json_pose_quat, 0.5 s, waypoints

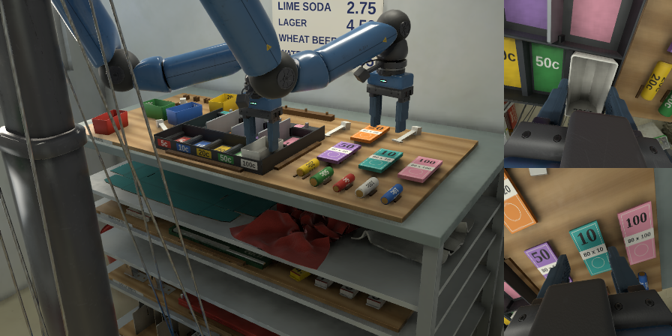R 527 -400 109, 0 0 -100, -19 -98 0, 60. L 358 -152 69, 1 0 -100, 1 -100 0, 57. Base. Camera -600 -883 514, 72 58 -39, 61 -79 -5
{"right": {"position": [0.527, -0.400, 0.109], "rotation": [0.000, 0.995, -0.097, -0.002], "gripper": 0.060}, "left": {"position": [0.358, -0.152, 0.069], "rotation": [0.000, 1.000, 0.004, 0.003], "gripper": 0.057}, "base": [0.000, 0.000, 0.000]}

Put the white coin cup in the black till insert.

{"right": {"rotation": [0.002, 0.996, -0.094, 0.000]}, "left": {"position": [0.358, -0.152, 0.066], "rotation": [0.002, 1.000, -0.004, 0.002], "gripper": 0.072}}
